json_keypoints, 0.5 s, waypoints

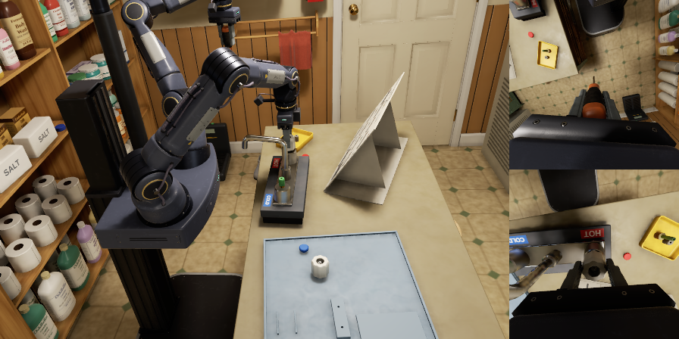R 413 147 147, 0 0 -100, 6 100 0, 45. L 189 490 381, 0 -1 -100, -94 34 -1, 29. Base. Camera 489 -1052 867, -14 81 -57, 99 10 -10
{"right": {"points": [412.6, 147.2, 266.9, 410.8, 114.6, 146.9, 414.9, 179.9, 146.9]}, "left": {"points": [188.7, 491.3, 500.5, 166.0, 498.6, 380.4, 212.1, 482.1, 380.6]}, "base": [0.0, 0.0, 0.000]}

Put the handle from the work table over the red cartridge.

{"right": {"points": [412.1, 146.8, 255.1, 410.6, 119.1, 135.1, 414.2, 174.6, 135.1]}, "left": {"points": [188.2, 491.1, 500.9, 179.2, 493.6, 380.8, 198.1, 486.8, 380.9]}, "base": [0.0, -0.1, 0.000]}
